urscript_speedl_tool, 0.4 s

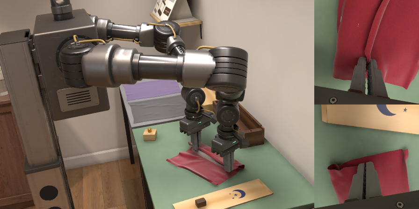R 169 714 1044, -1 100 0, -79 0 -62, 2. L 76 710 1196, 0 100 0, -79 0 -62, 5. Base. Camera 749, -4 40 91, 99 10 0

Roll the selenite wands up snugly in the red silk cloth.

speedl(in_tool([0.002, 0.005, 0.009, 0.00, 0.00, 0.00]), a=5) # right
rq_move(255) # right
speedl(in_tool([0.001, 0.031, 0.004, 0.00, 0.00, -0.07]), a=5) # left
rq_move(248) # left
set_base([0.000, 0.000, 0.000])
